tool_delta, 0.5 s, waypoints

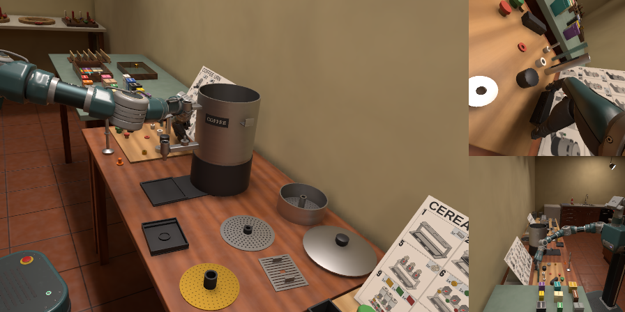R -141 623 1360, 29 94 17, -50 0 86, 94, tips 15 -8 124, 24 102 126, 6 102 125, -10 40 66, -22 39 59. Base. Camera 656, 5 45 89, 99 -12 0

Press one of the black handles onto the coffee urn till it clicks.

R500500498500500500484t500510500i500490500m500490500r500500500l501500499 B500500500
